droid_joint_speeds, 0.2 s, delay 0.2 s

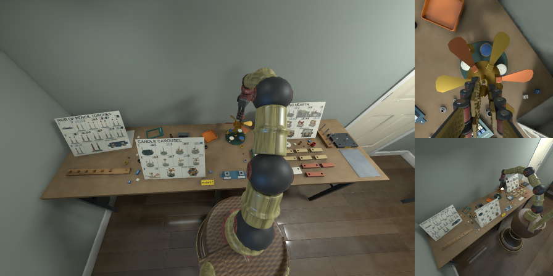R joints 28 29 22 68 0 60 -63, 644 -329 237, 0 0 -100, 57 -82 0, 11. Torso joints 273. Base. Camera 49 160 938, 57 -22 -79, -36 -93 0

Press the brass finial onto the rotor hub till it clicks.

[0.00, 0.01, 0.01, 0.00, 0.00, -0.02, 0.00, 1.00, 0.000, 0.000, 0.000, 0.00]
